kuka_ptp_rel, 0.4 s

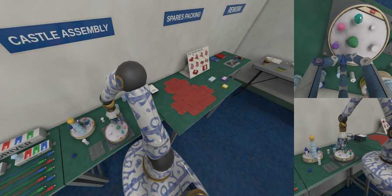R joints 3 27 17 118 -12 37 -58, 454 82 74, 0 1 -100, 17 98 1, 11, tips 0 -12 144, 12 7 145, -12 8 145. Torso joints 515. Base. Camera 6 106 739, 56 -39 -73, -57 -82 0

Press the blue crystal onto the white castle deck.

PTP_REL {A1 -0.52, A2 1.63, A3 -0.56, A4 0.25, A5 -0.83, A6 -1.84, A7 0.71}
GRIP(40.4)
